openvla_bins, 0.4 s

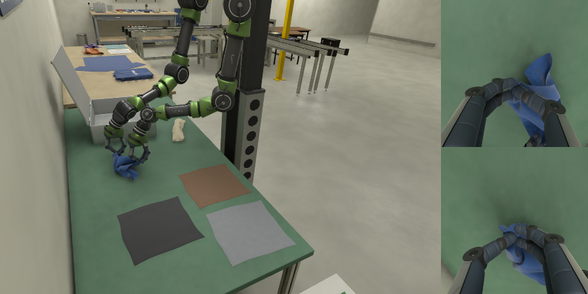R -523 25 1382, -5 86 50, 94 -14 32, 0, tips 0 -5 141, 12 8 145, -12 7 144. L -392 64 1328, -5 86 51, -80 27 -54, 0, tips 0 5 141, 12 -7 144, -12 -8 145. Base. Camera 817, 4 -86 -51

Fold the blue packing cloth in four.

136 96 125 127 147 139 0 128 128 128 128 128 128 128 128 128 134 104 111 127 135 132 0 128 128 128 128 128 128 128 128 128 128 128 128
